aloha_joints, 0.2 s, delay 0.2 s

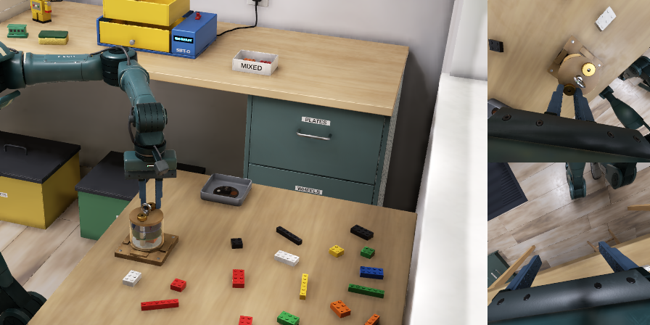R joints 97 64 -83 129 -79 99 -115, 341 -239 165, 0 0 -100, 0 100 0, 110. L joints 93 36 -93 85 -87 89 -7, 526 187 105, 0 1 -100, -82 -57 0, 21. Torso joints 279. Base. Camera 1274 -1007 946, -36 81 -46, 90 43 5
[1.628, 0.632, -1.629, 1.477, -1.527, 1.557, -0.124, 0.19, 1.695, 1.125, -1.446, 2.249, -1.380, 1.720, -1.999, 1.00, 0.279, 0.000, 0.000, 0.000]

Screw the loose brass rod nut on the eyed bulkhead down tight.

[1.615, 0.627, -1.609, 1.469, -1.541, 1.569, -0.913, 0.00, 1.695, 1.125, -1.446, 2.250, -1.379, 1.720, -1.999, 1.00, 0.279, 0.000, 0.000, 0.000]
